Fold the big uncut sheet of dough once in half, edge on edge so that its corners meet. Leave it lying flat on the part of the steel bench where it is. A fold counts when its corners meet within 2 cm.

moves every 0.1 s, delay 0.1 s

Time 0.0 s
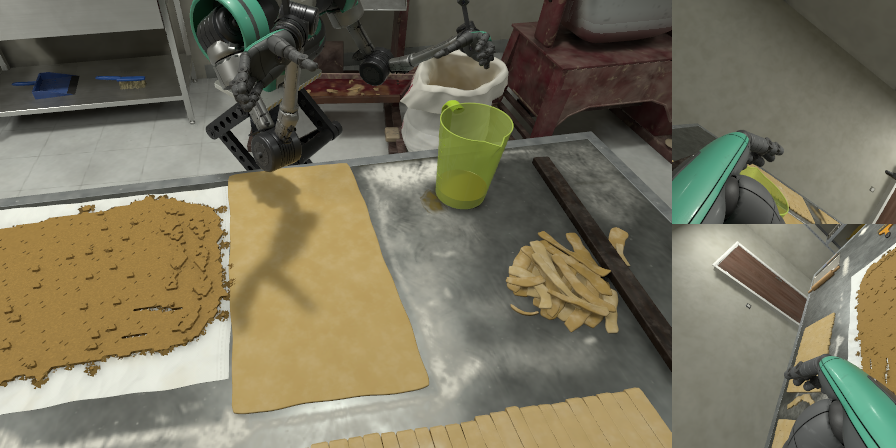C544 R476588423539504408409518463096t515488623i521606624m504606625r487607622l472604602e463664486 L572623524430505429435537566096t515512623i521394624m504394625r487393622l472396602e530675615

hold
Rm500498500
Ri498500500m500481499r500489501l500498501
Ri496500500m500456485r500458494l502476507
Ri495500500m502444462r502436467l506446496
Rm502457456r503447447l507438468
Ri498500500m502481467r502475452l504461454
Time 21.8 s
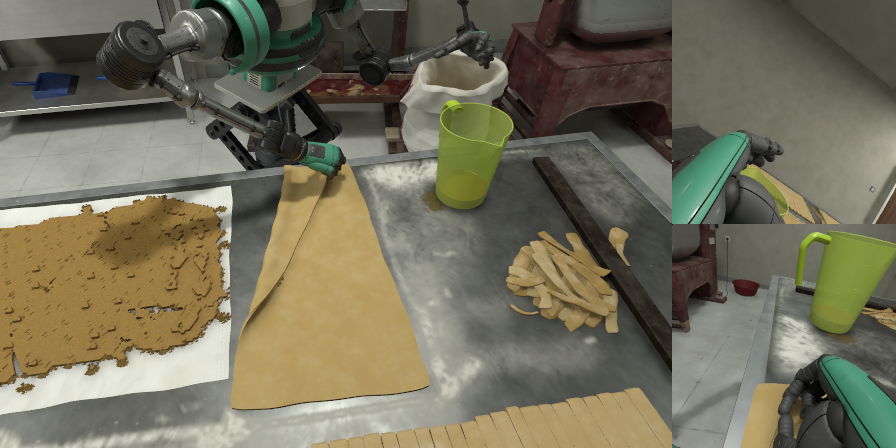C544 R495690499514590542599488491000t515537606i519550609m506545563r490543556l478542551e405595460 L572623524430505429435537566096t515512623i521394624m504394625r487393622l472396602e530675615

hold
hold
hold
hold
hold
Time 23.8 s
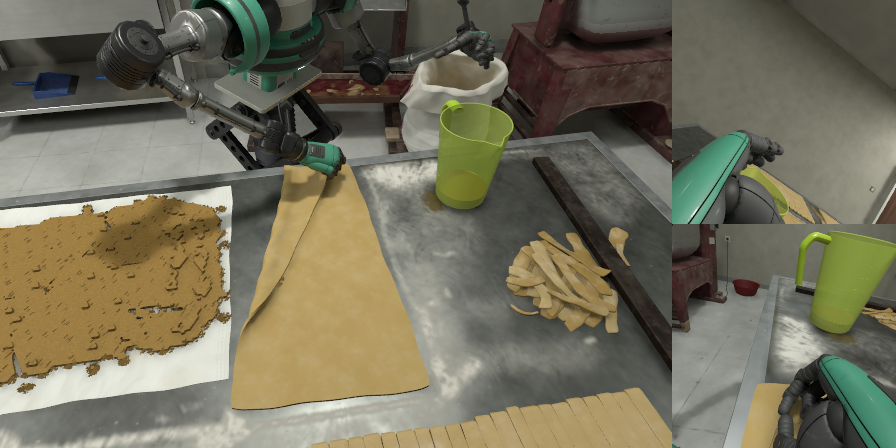C544 R495690499514590542599488491000t515537606i519550609m506545563r490543556l478542551e405595460 L572623524430505429435537566096t515512623i521394624m504394625r487393622l472396602e530675615

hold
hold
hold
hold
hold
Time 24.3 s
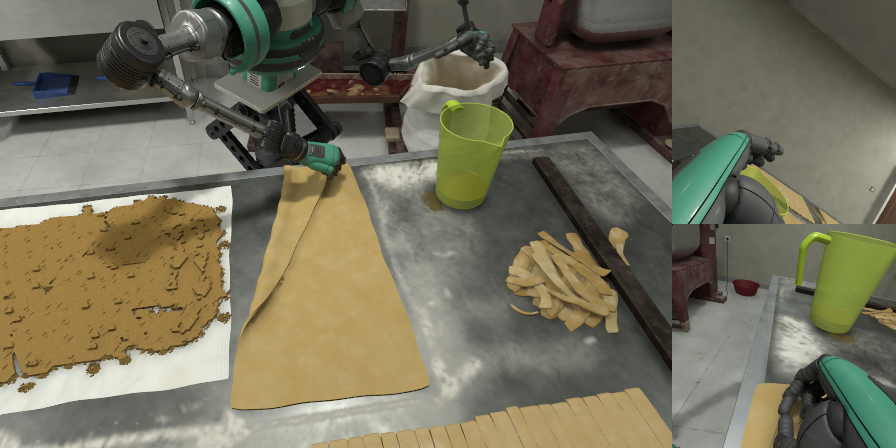C544 R495690499514590542599488491000t515537606i519550609m506545563r490543556l478542551e405595460 L572623524430505429435537566096t515512623i521394624m504394625r487393622l472396602e530675615

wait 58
Li499500500m500504500
Li498500500m500524497r500516501l500505502
Li496500500m501551480r500543492l502529507
Li495500500m502556456r502563465l506558492
Lm502536456r503550448l507559464
Lm501514472r503524456l505535455
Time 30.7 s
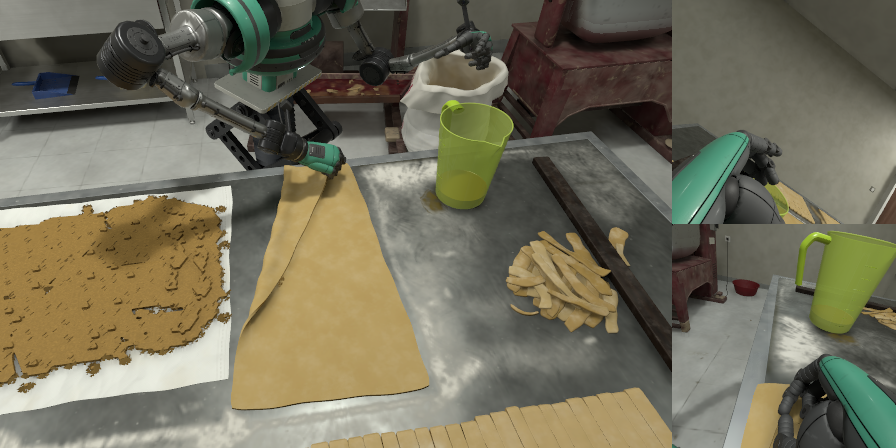C544 R495690499514590542599488491000t515537606i519550609m506545563r490543556l478542551e405595460 L572623524430505429435537566078t515512623i517394624m505443606r488437613l474426609e530675615

Ll501509465
Lm500501495
Lr500499496l500500494
hold
hold
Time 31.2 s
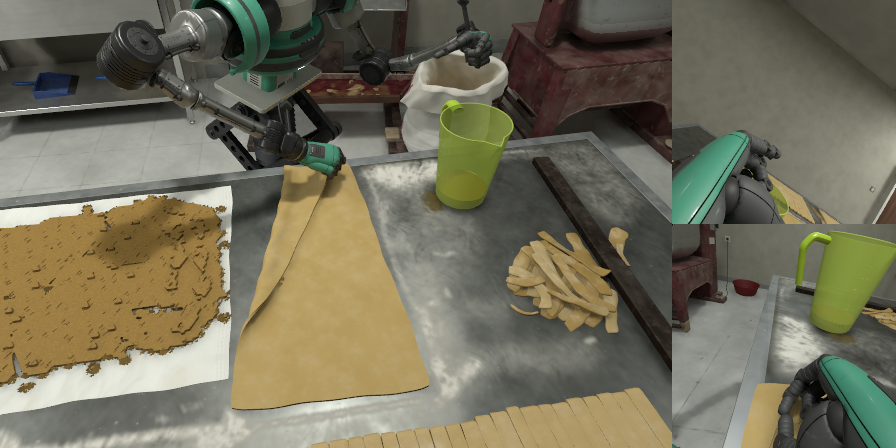C544 R495690499514590542599488491000t515537606i519550609m506545563r490543556l478542551e405595460 L572623524430505429435537566071t515512623i515396624m506457576r491460569l478461561e530675615

hold
Rt505515491i503486488 Lt500496501i500504501
Rt504507496i501495494m500499504r500499503l500500502 Lt500490501i500510501
Rt503496500i499509498m500498508r500499504l501497505 Lt500489501i500512500
Rt503490501i498516499m500499506r500498508l500499506 Lt500488500
Rt502488502i498517501r500499505l500499504 Lt500489495i500508491
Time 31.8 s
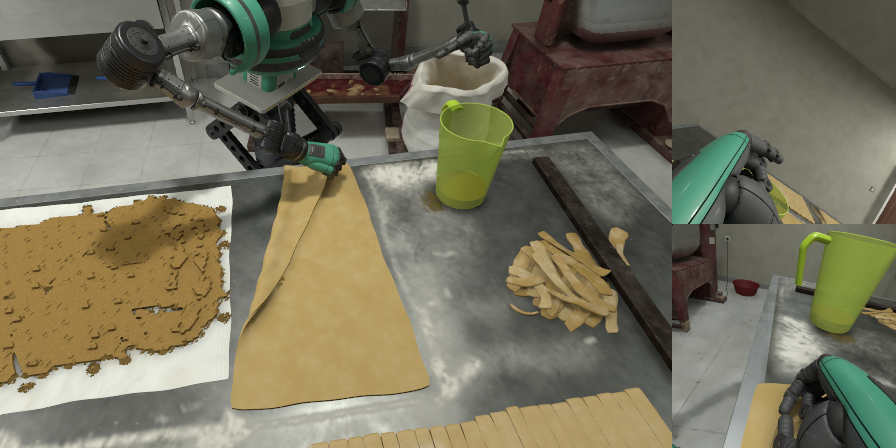C544 R495690499514590542599488491000t516538605i519552607m506544566r490542558l478541553e405595460 L572623524430505429435537566057t515504624i515407626m506456575r490460566l478461560e530675615

Rt500492501i499510501m500500502l500500502 Lt500488488i500511484
Rm500500505r500500502l500500502 Lt500488483i500511483
Rr500500502 Lt501491491i500502498m500500499
R500500500i500499500r500500502 Lt500489497i501509496m500500497r500500498l501499499
Rr500500502l501500501 Lt500499498i500500499m500500499r499500500l501500500
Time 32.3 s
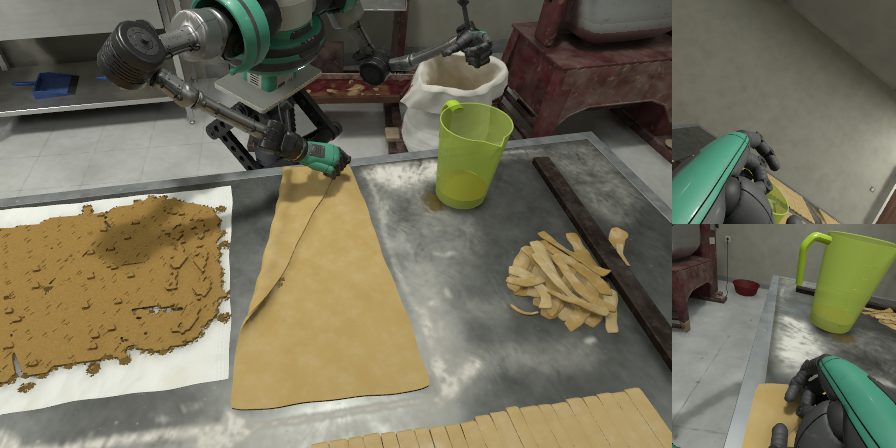C544 R495690499514590542599488492013t517527607i518567608m506543574r490541564l478540558e405595460 L572623524430505429435537566032t516485610i515421610m506456575r490460566l478461560e530675615

Lt500495498i501508495m500500499r500500499l500500499
Lt500503496i500496498m500500502r500500501l500500501
R499496497499500500500t499496500i499505500l500499501 L498498500500501499500m500500501
R497487490499500501500t499490501i499510500 L493495498500503496500
R495480482498501501500t498489502i499511500 L486493495499506492500t500502500
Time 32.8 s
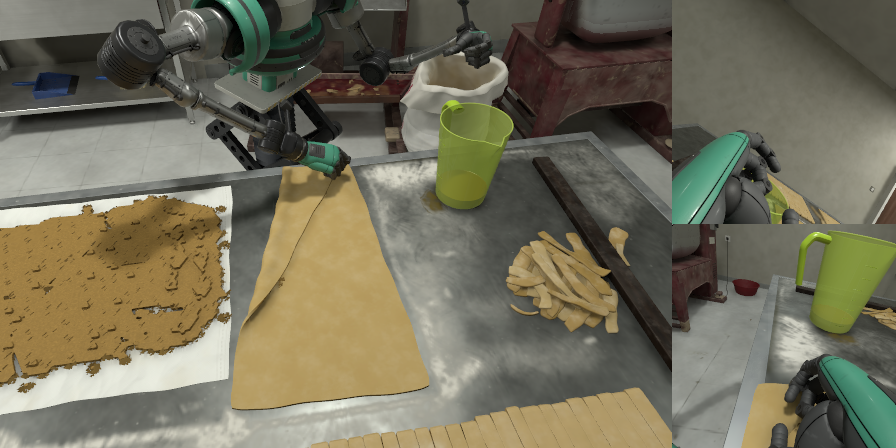C544 R495690499514590541599488492014t517526607i517567608m506543574r490541566l479540559e405594460 L571623524430505429435537566027t516482607i516424607m506457574r490460566l479461559e531675615

R493479474496503502500t499493500i499507500 L477495492498510487500
R491482468495505503500 L469499490498513483500
R490484462494505504500 L465502488498515480500
R489485460494505503500 L462504487498517478500
R489485460494506503500 L459504486498517477500
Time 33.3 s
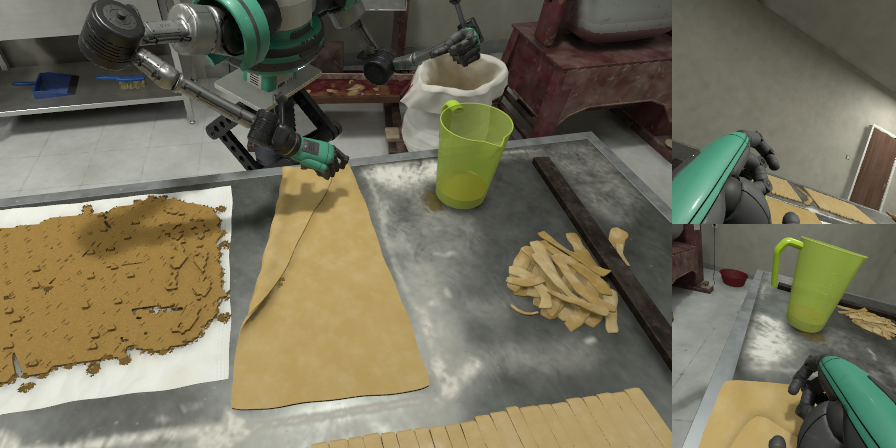C544 R491680484513593534599491486029t516516607i516578608m506544575r490541566l478539560e395587467 L559622520421522442460552575030t516484607i516422607m506457574r490460566l479461560e534672611

R488486458493506504500 L459504487498517477500
R487486456493506505500 L461504487498516478500e513487488
R487485453492507504500 L465506488498515480500e516485492
R487485449492507504500 L467507489498514482500e513486491
R485485446492507504500 L470508490498513483500
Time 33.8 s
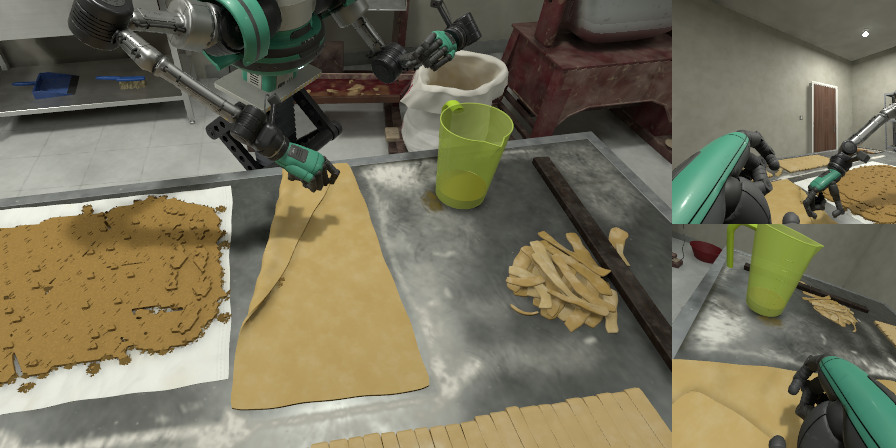C544 R485673461510597521597495476029t516516607i516578608m506544575r490541566l478539560e390581474 L539626514422552465506561579030t516484607i516422607m506457574r490460566l479461560e541666604

R484485442491507505500 L472508491498512485500
R483486441491508505500 L473509491499511486500e509489491
R484485440491508505500e508493498 L474510491499511486500e512486493
R484485440491508505500 L475510492498510485500
R484485440491508505500 L475509492498510486500
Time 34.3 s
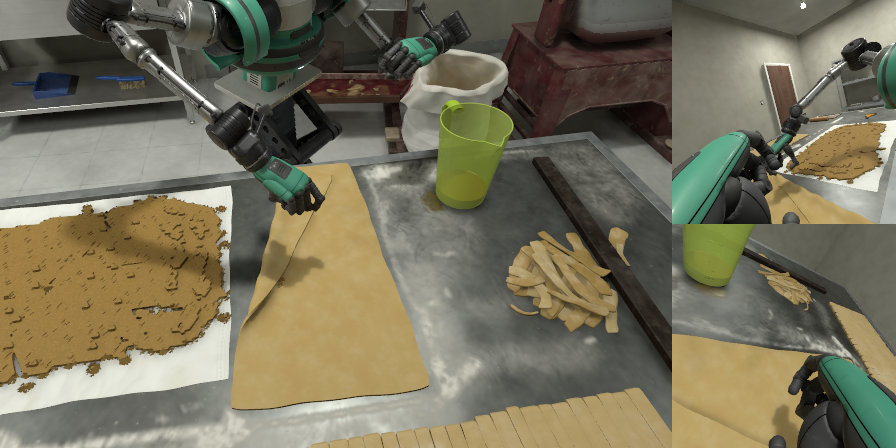C544 R477665431504600505593498464029t516516607i516578608m506544575r490541566l478539560e391578475 L524632509434572480540556572030t516484607i516422607m506457574r490460566l479461560e546660598

R483486440490508505500 L474509491498511486500e507486487
R482486439490508505500 L474510491499511486500e511481489
R483485439490508505500 L474510492499511486500e512479490
R484485440491509505500e515505487 L474510493498510486500e508480487
R483486440491509505500e517507485 L474510492498510486500e503484483
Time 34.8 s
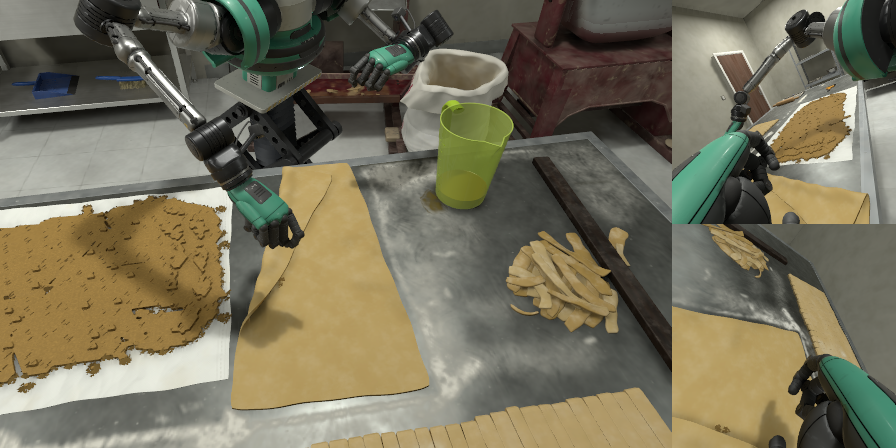C544 R469657399495599489587499451029t516516607i516578608m506544575r490541566l478539560e396579471 L512638505451587490566544561030t516484607i516422607m506457574r490460566l479461560e550652592

R483486439490508505500e519510484 L474510492498511486500
R483486439490508505500e521512483 L473511492499511486500
R483485439490508505500e525513482 L473511492498511486500
R482486441490508505500e530513482 L474510493498510486500
R483487445491507505500e535514483 L476509494498509487500
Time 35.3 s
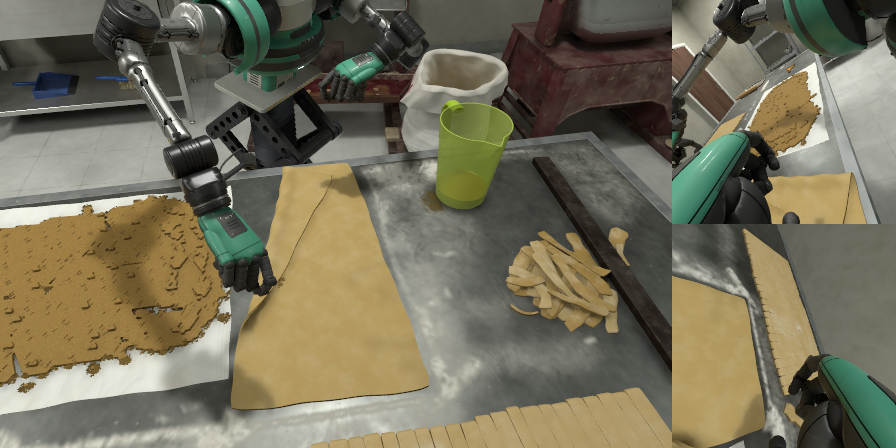C544 R461649367484596475579497439029t516516607i516578608m506544575r490541566l478539560e406585462 L499644500473596495586526545030t516484607i516422607m506457574r490460566l479461560e549644582

R486487450492507504500 L479508494499508489500
R492491466494504502500 L486505496499506493500
R497498486496502501500
R500499497
hold
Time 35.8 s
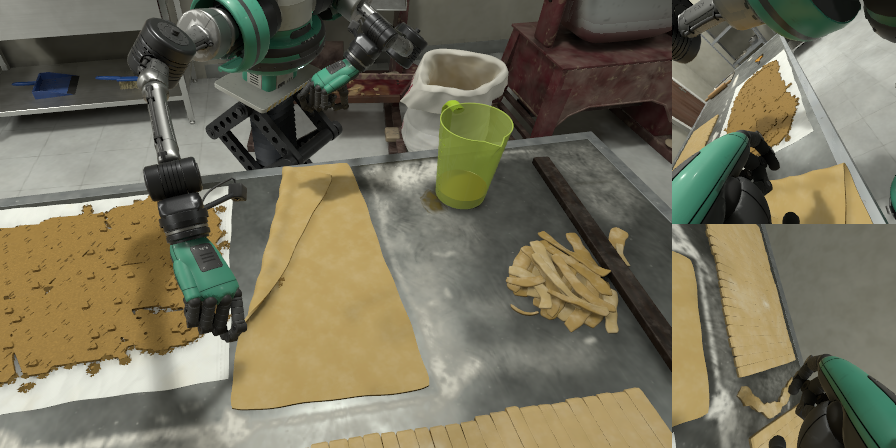C544 R455645346477592468573495432029t516516607i516578608m506544575r490541566l478539560e421592456 L491648498489599496593512533030t516484607i516422607m506457574r490460566l479461560e546640574

L500500501500500500500
hold
R501504500e499505499 L500503499e499506498
R501510500e497515498 L500509499e498515497
R501519500501500501500e494525497 L500517500e499526495
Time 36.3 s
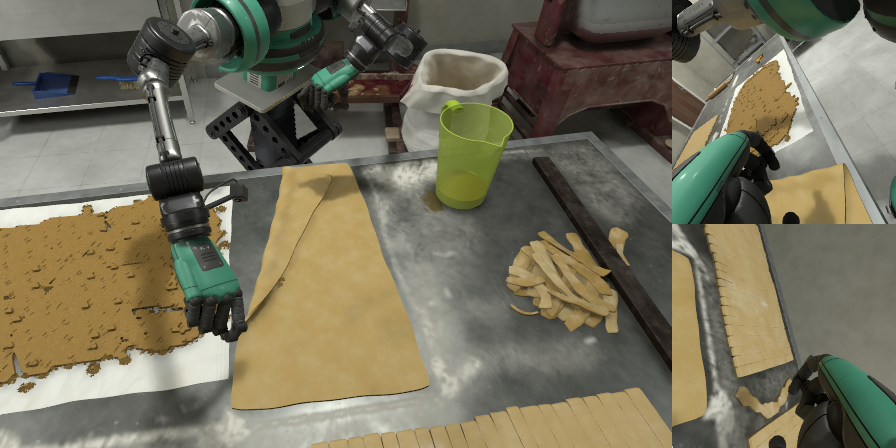C544 R456645346477591467573494432029t516516607i516578608m506544575r490541566l478539560e421592456 L491648498489599496593512533030t516484607i516422607m506457574r490460566l479461560e546640574

R501525499e494530497 L501523500500500501500e501531495
R501530499e494532497 L501529500501500501500e501535496
R501527500e493530498 L501527500e502533495
R500523501500499500500e494529498 L500523500e503530494
R500523501e495530498 L499522500e503530494
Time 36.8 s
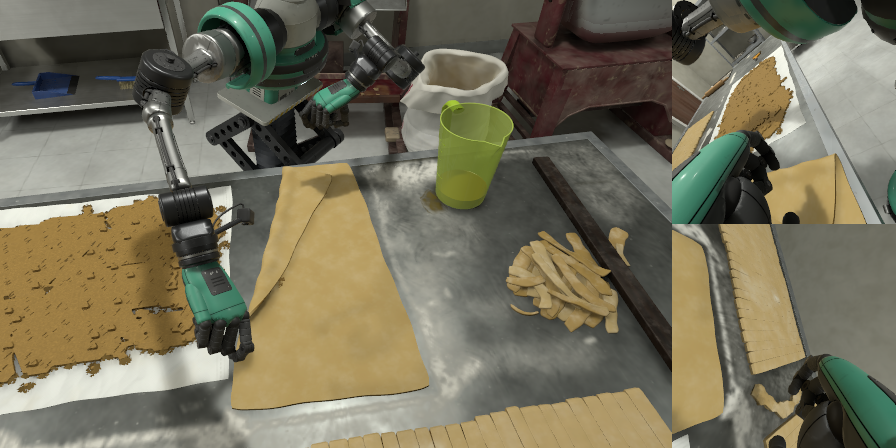C544 R456658346476591467573495432029t516516607i516578608m506544575r490541566l478539560e418607454 L492661497487599497593513534030t516484607i516422607m506457574r490460566l479461560e546656572

R501520500e495529498 L500519500e504528493
R500521500e495530498 L500520500e504529493
R500521501e495532498 L500521501e505529493
R500522501e495534498 L500522501e505530493
R501520500e495535498 L500520500e505529492
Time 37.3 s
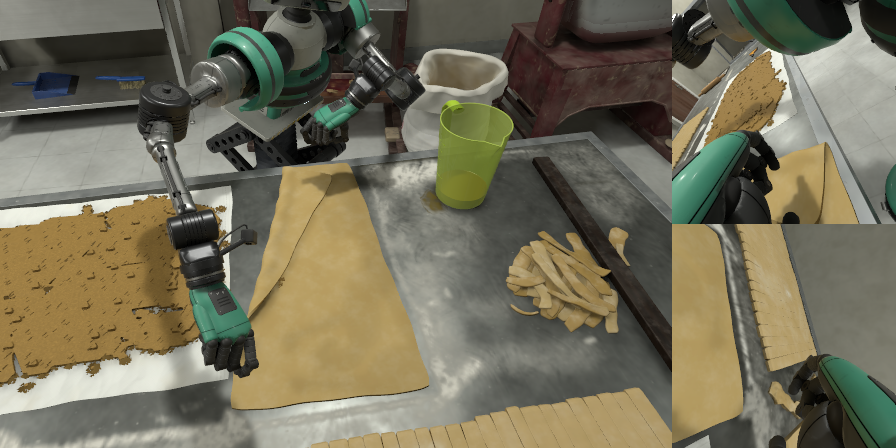C544 R456670346476591467574495433029t516516607i516578608m506544575r490541566l478539560e415622453 L491672498488599497593513534030t516484607i516422607m506457574r490460566l479461560e548672569

R501519500e496537498 L499519500e504528491
R500515501e495537499 L499516501e505526490
R499508501500500499500e496535499 L499510501499500499500e505522489
R499501501 L499503501
R499497501
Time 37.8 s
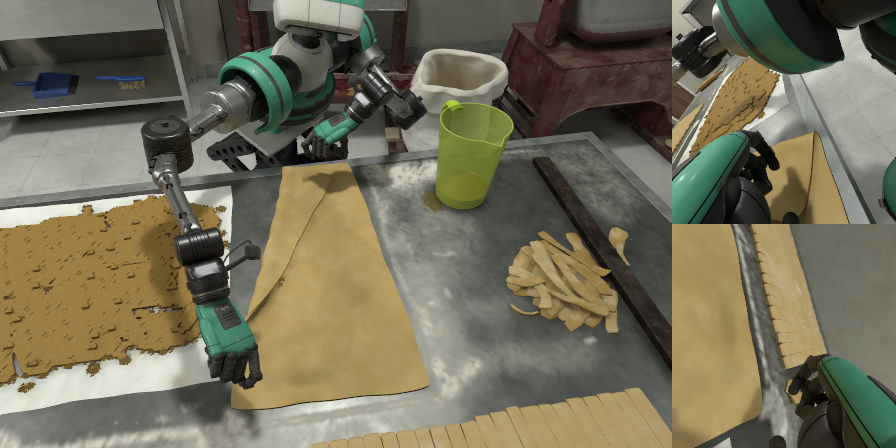C544 R456679346476591467574495433029t516516607i516578608m506544575r490541566l478539560e412641452 L491681498488599496593512534030t516484607i516422607m506457574r490460566l479461560e551686564

hold
hold
R500503500
R501504499 L501502499
R499512494501501499500 L501507497e505497502
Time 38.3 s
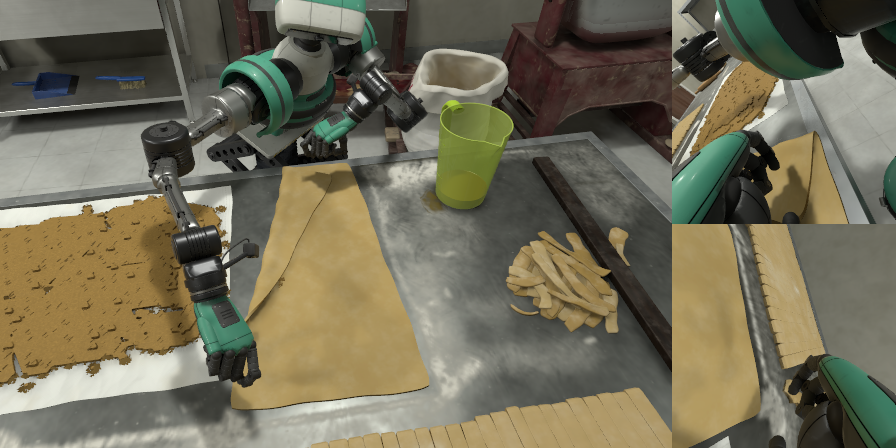C544 R456678346477591467574494433029t516516607i516578608m506544575r490541566l478539560e412642452 L491681498489599496593512534030t516484607i516422607m506457574r490460566l479461560e551686563

R497520490502501499500 L501513494e510494504
R497525487503501499500 L502516492e512492505
R498524487502501499500 L502517492e510493505
R498522488502501498500 L501516493e505497504
R498520490 L501515494
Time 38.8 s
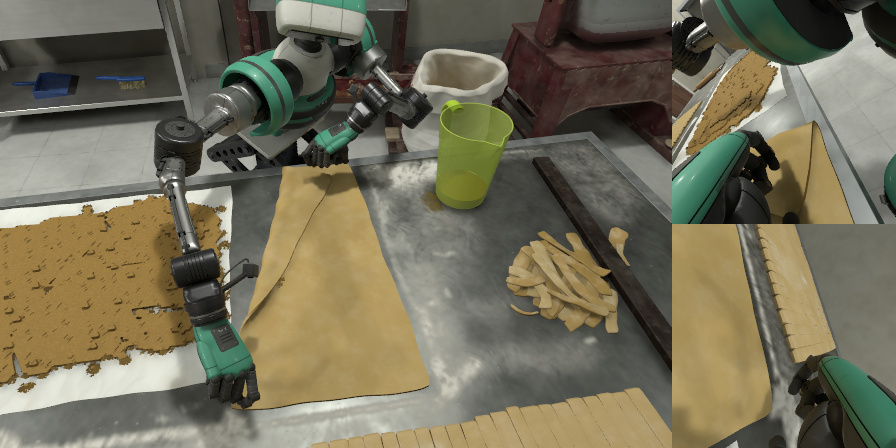C544 R455688341478593471573496431029t516516607i516578608m506544575r490541566l478539560e419639450 L492687495489599496593512533030t516484607i516422607m506457574r490460566l479461560e555683565

R498517493501501499500 L501513495
R499513495 L500511497
R499507498 L500507499
hold
hold
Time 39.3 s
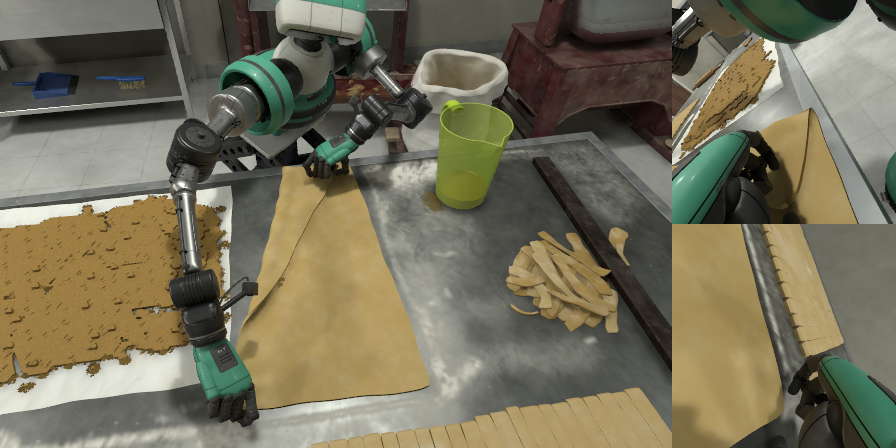C544 R455694338479594473572496431029t515517607i516578608m506544575r490541566l478539560e427641447 L492693493488599496593512533030t516484607i516422607m506457574r490460566l479461560e555685566

hold
Rt502499501
hold
Rt502498501 L500500498
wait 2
Rt502498500
R499506500
Rt503498500
R502505502
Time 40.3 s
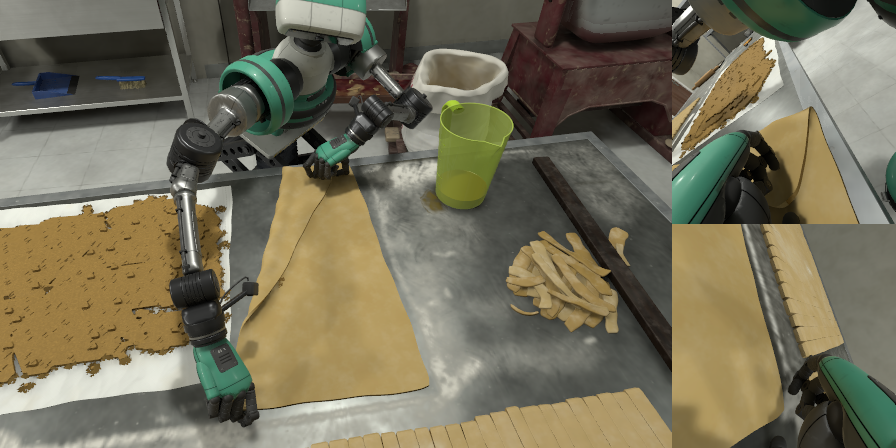C544 R455694338479594473572496431029t515516607i516578608m506544575r490541566l478539560e427641447 L492693493489599496593512533030t516484607i516422607m506457574r490460566l479461560e555685566

R505505504t502502500i500497500 Lt500498499i500503500
R506505505t502504500i501495500 Lt500496499i500505500
R505504505t502505500 L499500499t500495499
R504504504t503505500i501495500 Lt501495500i501505500
R503503503i501495500 Li501505500
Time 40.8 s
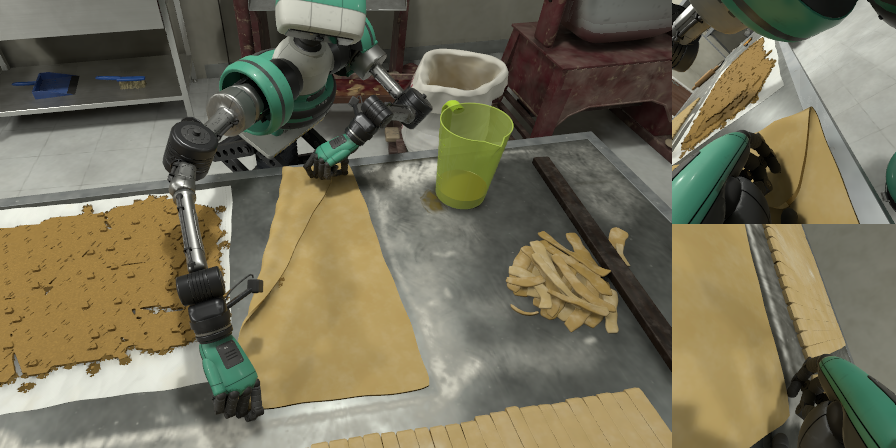C544 R458695340479594473572496431023t514520606i517573608m506544575r490541566l478539560e425640448 L492693492488599496593512534024t516480606i516427607m506457574r490460566l479461560e555685566

R502503503i500495500 L499500500i501505500
R502504502t502502500i500495500 Lt500498500i500505500e504494500
R502504503i500495500 L499500499i500505500e507491500
R502504503t502503500i500495500 L499500499t500497500i500505500e506491500
R501504503t502504501i500496501 Lt501496500i501505500
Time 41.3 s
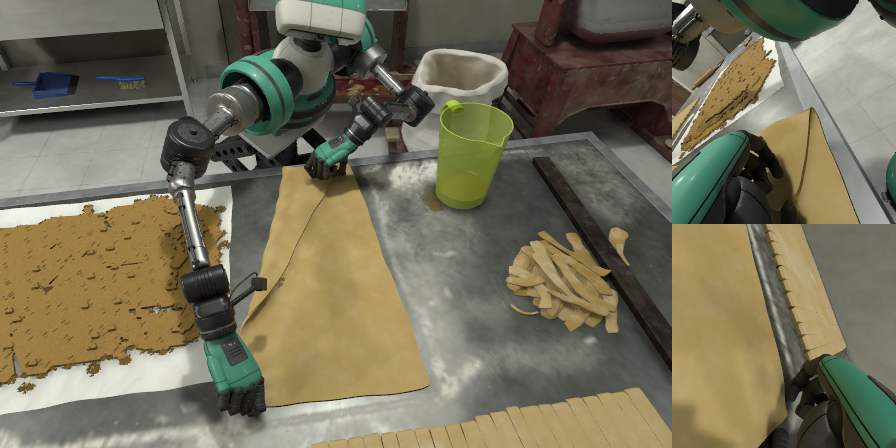C544 R459695341479594472572495431016t515523606i517566607m506544574r490541566l478539560e423639448 L491693492489599496593512533016t517476606i517434607m506457574r490460566l479461560e556683566

R501503503t502504501i500496501 L499500499t501496500i501505500
R501504503t502504501i501495501 Lt501496500i501505500
R502504503t502504500i501495500 L499500499t500496500i500505500
R502504503t502504500i501495500 Lt500496500i500505500
R501504503t501504500i500495500 L499500499t500496500i500505500
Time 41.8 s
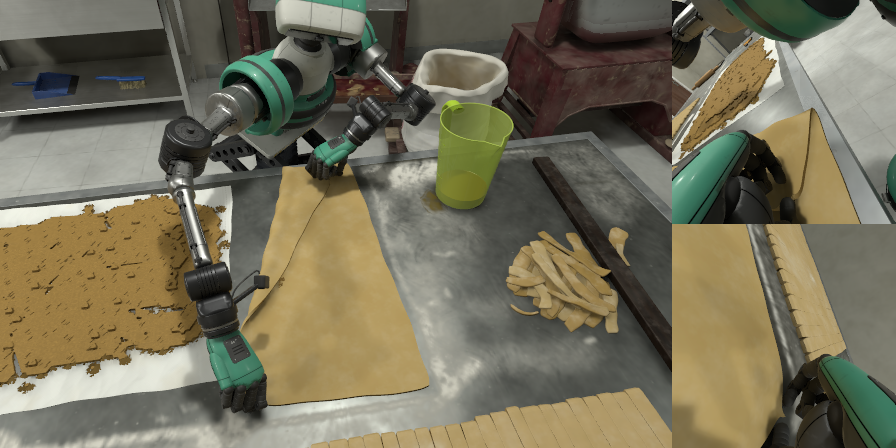C544 R460694342479594472572495431008t516529606i518560608m506543574r490541566l478539560e422639449 L491693492488599496593512533007t518471607i518441608m506457574r490460566l479461560e557682566

R501504503t501504500i500495500 Lt500496500i501505500
R501504503t501504500 L499500500t500496500i501505500
Rt501504500i501495500 L499500500t500496500i501505500
R500504502t501504500 Lt500496499i500505499
Rt501504500i501496500 Lt500496500i500505499
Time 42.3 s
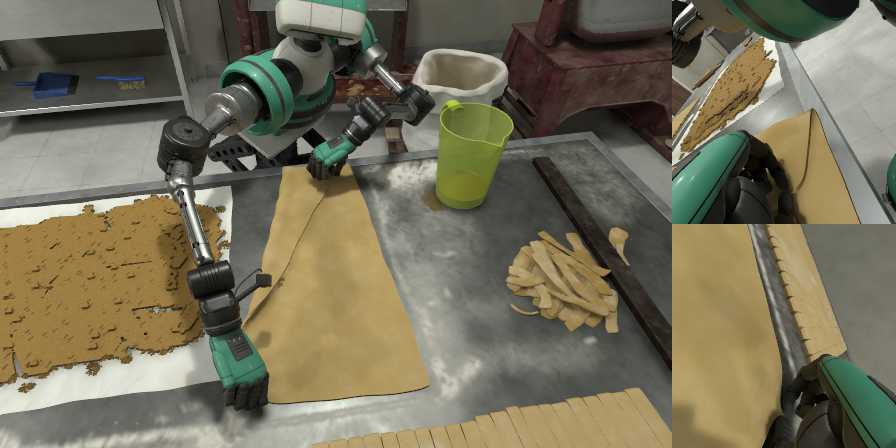C544 R461694343479594472572495431001t517534606i519555607m506543574r490541566l478539560e421639449 L491693492489599496593512534000t518465607i519448608m506457574r490460566l479461560e556682566

Rt501504500i500496500 Lt500496499
Rt501504500i499500500 Lt500499499i500502499
Rt501501499i500498499 Lt501495497i501505497m500500499r500500499l500500499
Rt502505498i501495498m500500498r500500498l501500498 Lt501492495i502508494m500500497r500500497l500500497
Rt502507496i502492496m500500497r500500497 Lt501490495i502509494l501500497
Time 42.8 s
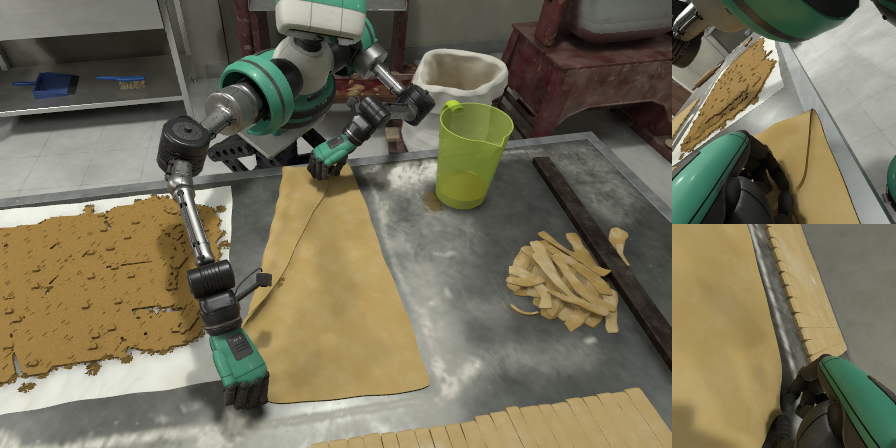C544 R461694343479594472572495431000t517535606i519555607m506543574r490541566l478539560e421639449 L491693492489599496593512534000t517465607i519449608m506457573r490460566l479461559e556682566

R499502501t502512494i502489494m500500497l501501497 L500497499t502486492i503512491m500500497r500500497
R500497502t502515492i502487492m500500497r500500497 L500493499t502483490i503514489m500500497r500500497l501499498
R502491502i502487492m500500497r500500497l501500497 L500488499i503515489m500500497l500500498e503489496
R505485503t502512493i501488493m500500497l500500498 L500484499m500500497r500500497l500500498e507482496
R508481504t502508496i501492496m500500497r500500497l500500498 L500481499i503515489m500500497r500500497l500500498e507480495
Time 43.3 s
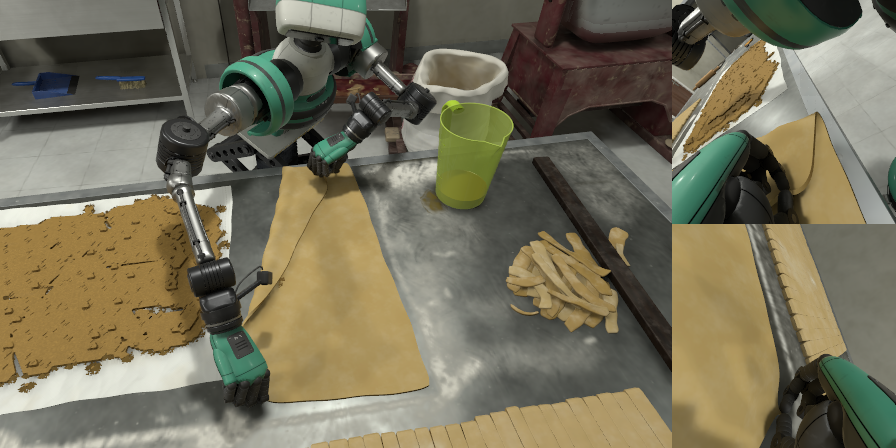C544 R461692343479594473572496430000t516537606i519553607m506544570r490541562l479540556e421639449 L491690491489599496593512534000t518464607i520450608m506457569r490460561l479460555e557680565

R510479505t502507497i501493497m500500497l500500498 L500480499m500500497l500499498e505480495
R509483504m500500497r500501497l500501498 L500484499m500500497r500499497l500499498e503484496
Rm500500497l500501498 L500491499m500500497l500499498e502491498
Rt502508496m500500497r500501497l500501498 Lm500499498l500499498
R500500500i502493496m500501498 Lr499499498
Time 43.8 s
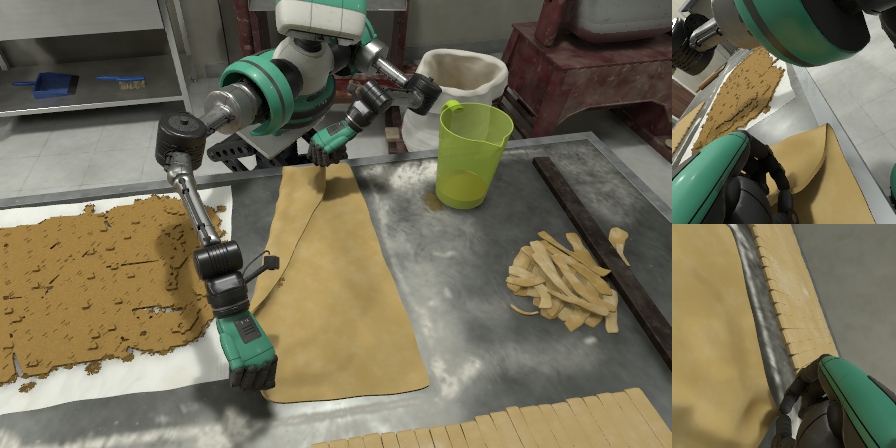C544 R464685345479594472572496430000t516536607i519552608m506544565r490541558l478541552e421636450 L491683491489599496593512534000t518464607i520450608m506456564r491459558l479459552e559671563

Rm500501498r499501498l500501499 Lm500499499l500499499
Lr499499499
Rr499502499 L500500501r500498499
L500500502
R500499501
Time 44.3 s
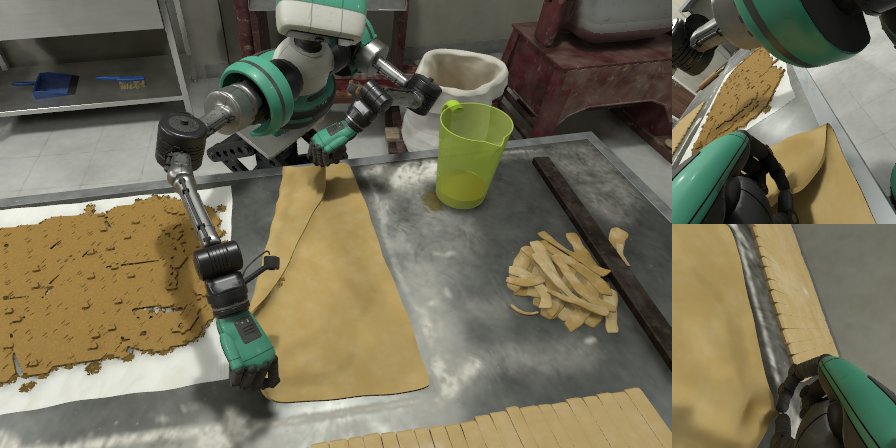C544 R465685345479594472572496430000t517537607i523552608m506545563r489543556l478542551e421636450 L491683491489599496593512534000t518464607i519450608m506455563r490457556l478458551e560671563

R500499501
hold
hold
hold
hold
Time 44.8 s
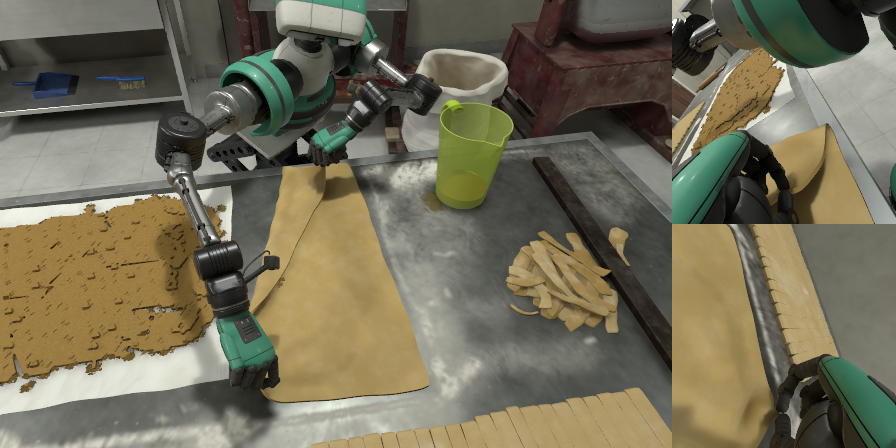C544 R465685345479594473572496430000t517537607i523552608m506545563r489543556l478542551e420636450 L491683491489599496593512534000t518464607i519450608m506455563r490457556l478458551e560672563

hold
hold
hold
hold
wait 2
R502497500500499500500 L500497502
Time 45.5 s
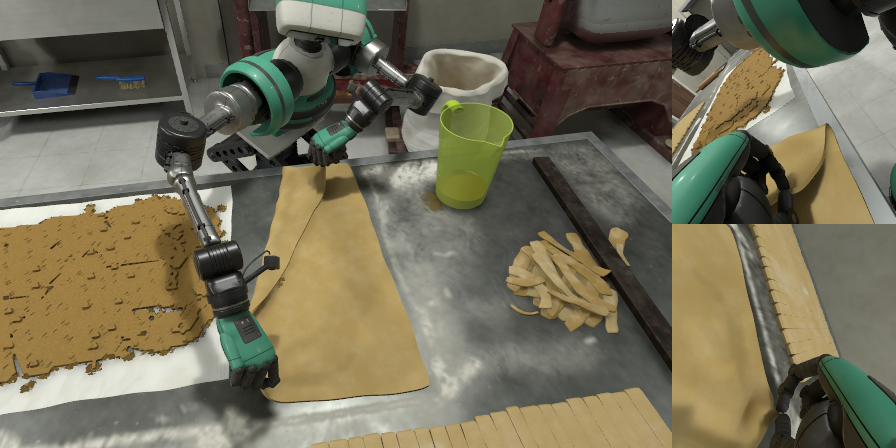C544 R465685345479594473572496430000t517537607i523552608m506545563r489543556l478542551e420636450 L491683491489599496593512534000t518464607i519450608m506455563r490457556l478458551e560672563

R512484500498497500500 L498484510
R523470500495495500500 L497471519500501499500
R531464501493494500500 L496466523500502499500
R534467501493494500500t501509496i498493496 L497469520500502499500t502483490
R537473501493493500500 L497476515500502499500
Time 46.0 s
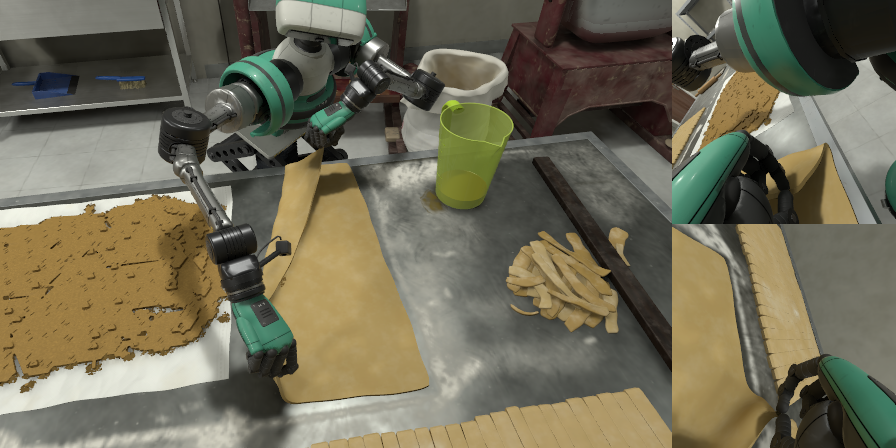C544 R474674345481592465576491436000t517537607i522551608m506545563r489543556l478542551e423632450 L489672498489599496594511532000t518464607i519450608m506455563r490457556l478458551e561668563

R540477501492492499500 L498481511500502499500
R542482503492492499500t503509495i501492495 L499487507
R544486504491492499500t503510494 L500492504500502499500
R546491505491492500500t503509495 L501497502499502499500
R547495505491491500500 L502500502499502499500
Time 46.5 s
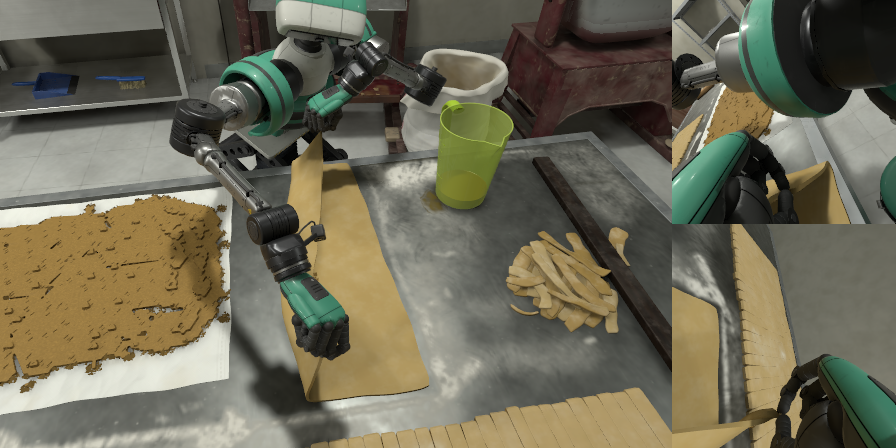C544 R496664346488586450584483449000t517537607i521551609m506545563r489543556l478542551e431627449 L489665502491600496595510529000t518464607i519449608m506455563r490457556l478458551e562664562

R546499505491491499500 L504503503499502499500
R545502505491492499500 L505505504500502499500
R543507505492492499500 L508509505500502499500
R541510504492493500500t501509495 L511512506500502499500
R537515503493493500500t501510495i500493495 L515516507
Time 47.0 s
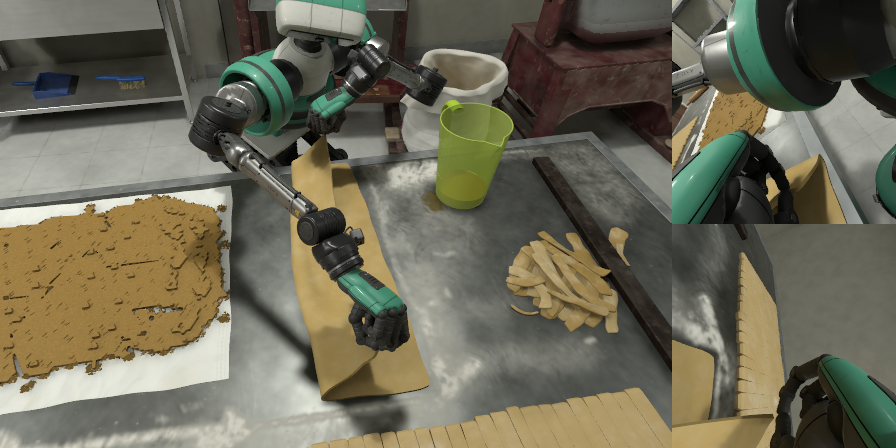C544 R520666349497577437591476465000t518539606i521549607m506545563r489543556l478542551e442625449 L492668503493600495596508526000t518464607i519450608m506455563r490457556l478458551e563665564

R533518503494494500500t501511495i500492495 L518518508499502500500
R528521502495495500500t502512493i501490493 L519521509e510513521
R523522501496496500500t503514492 L519524509500501499500
R517524499497498500500t503515491i503488491 L515527509
R509518499 L508520506
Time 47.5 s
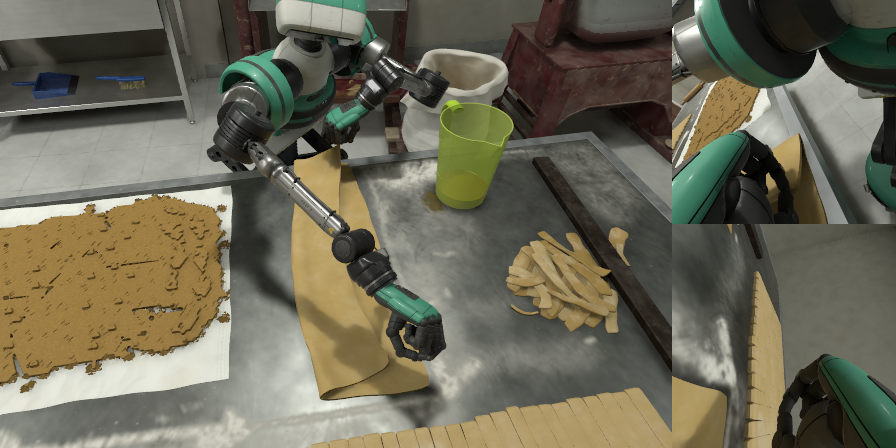C544 R536676350502571430593473476000t517540606i520549607m506545563r489543556l478542551e454629448 L501679507493600495597508524000t518464607i519449608m506455563r490457556l478458551e567672573

R503507499t503513492i503490492m500501499r500500499l500501499
Rt502508495i501494495m500501498r500501498l500501498
Rt501503498i501498498m500501497
Rt501501499i500500499m500500499r500501500l501500500
Ri499501500m500499503r500499503l501499502
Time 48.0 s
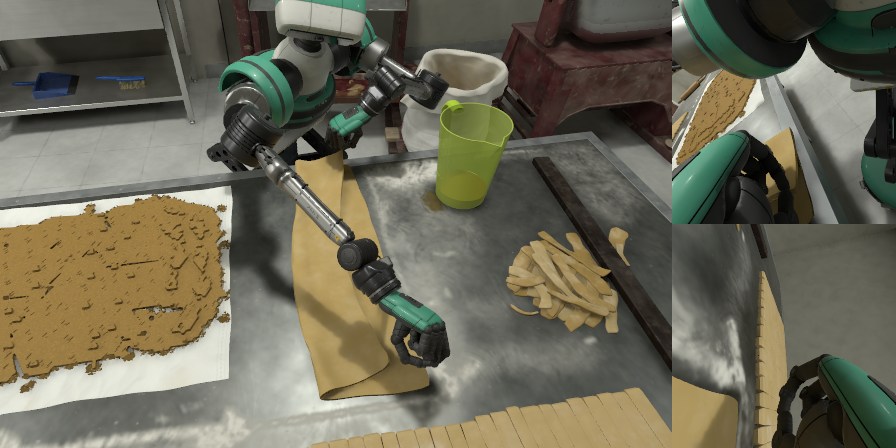C544 R537680349503571429593473476000t517540606i521550607m507546560r490544554l478543549e457631448 L502683508494600495597507524000t518464607i519449608m506455563r490457556l478458551e567675577

Rm500499506r500498504l501498504
Rt500501499m500499506r500498504
Rr500499503l501499503 L500499501
Rm500499502
hold
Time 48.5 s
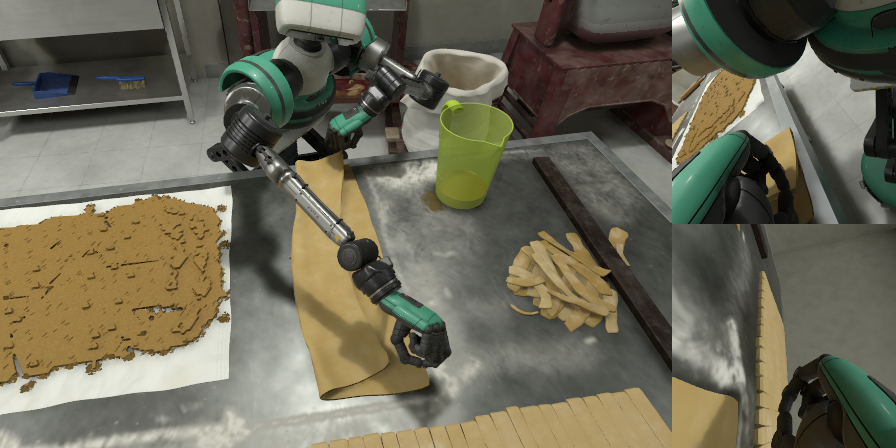C544 R537680349503571429593473476000t517539606i520551607m507544567r490542559l479541554e457631448 L502683508494600495597507524000t518464607i519449608m506455563r490457556l478458551e568675577

Rm500500501r500500501
hold
hold
hold
Rt501502499i500498499
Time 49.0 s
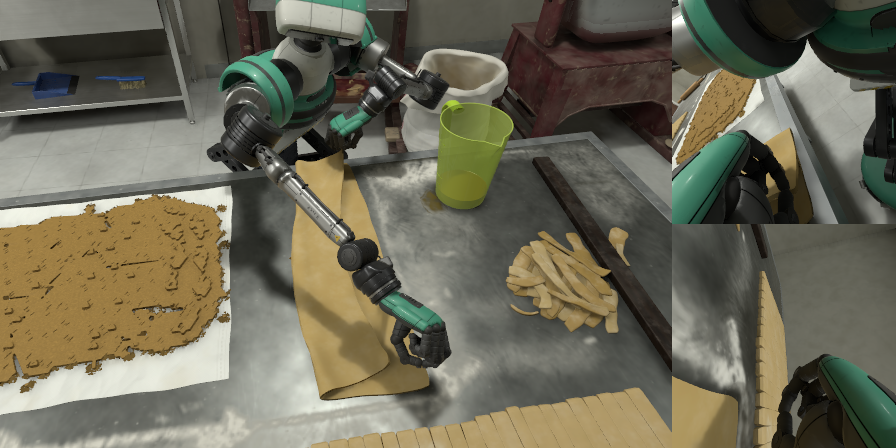C544 R537680349503571429593473476000t517539606i520551607m506544568r490542560l479541554e457631448 L502683508494600495597507524000t518464607i519449608m506455563r490457556l478458551e568675577

hold
hold
hold
hold
hold
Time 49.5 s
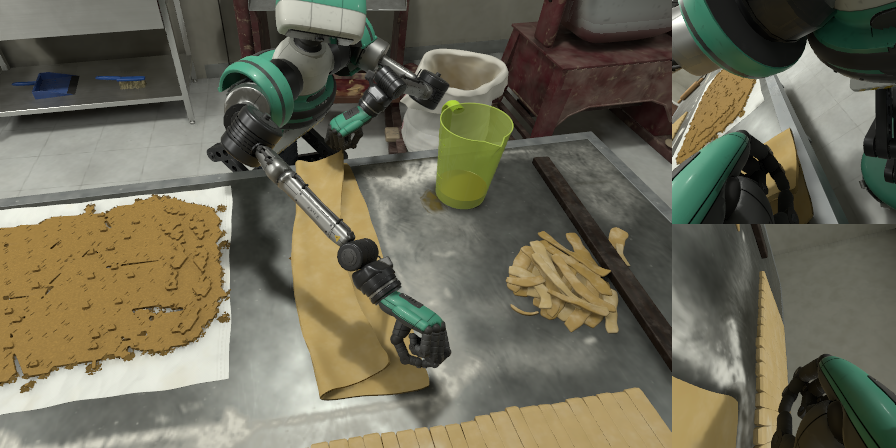C544 R537680349503571429593473476000t517539606i520551607m506544568r490542560l479541554e457631448 L502683508494600495597507524000t518464607i519449608m506455563r490457556l478458551e568675577

hold
hold
hold
hold
hold
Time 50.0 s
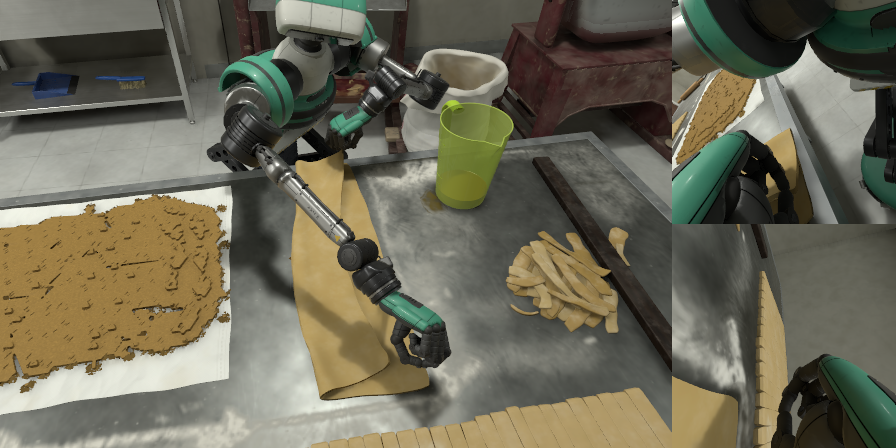C544 R537680349503571429593473476000t517539606i520551607m506544568r490542560l479541554e457631448 L502683508494600495597507524000t518464607i519449608m506455563r490457556l478458551e568675577

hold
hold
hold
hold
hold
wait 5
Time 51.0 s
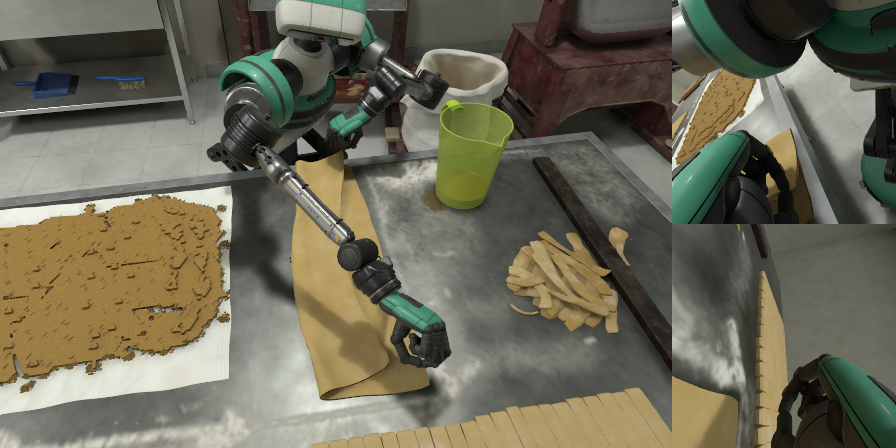C544 R537680349503571429593473476000t517539606i520551607m506544568r490542560l479541554e457631448 L502683508494600495597507524000t518464607i519449608m506455563r490457556l478458551e568675577

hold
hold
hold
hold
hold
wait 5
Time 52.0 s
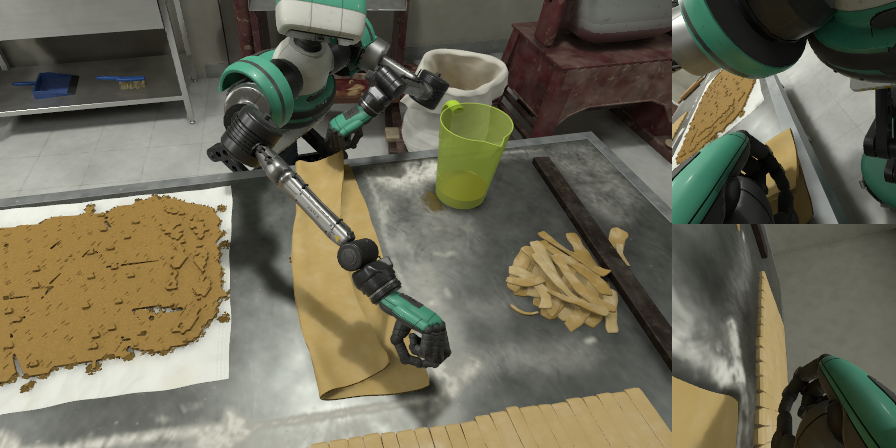C544 R537680349503571429593473476000t517539606i520551607m506544568r490542560l479541554e457631448 L502683508494600495597507524000t518464607i519449608m506455563r490457556l478458551e568675577

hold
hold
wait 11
R498500502504506497500t500500501i499501500m500500501l501500501e503494503
R496500503507512493500t499491504i499511502m500500503r500500502l501499502e505490504
R495499504508514491500t498482502i498523501m500500505r500500503l500499504e502492502
